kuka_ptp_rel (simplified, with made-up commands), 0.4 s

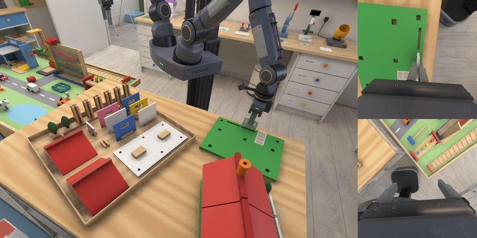R joints -9 6 -4 111 -21 67 14, 373 -242 1050, 0 0 -100, 0 -100 0, 110. L joints 100 30 7 93 -1 40 -153, 33 637 825, 3 -5 -100, -86 -51 0, 5. Torso joints 527. Base. Camera 620 1011 1345, -40 -65 -65, -87 49 4

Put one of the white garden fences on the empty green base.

L: PTP_REL {A1 0.03, A2 0.79, A3 -0.04, A4 -0.07, A5 -0.07, A6 -0.71, A7 -0.07}
L: GRIP(0.0)
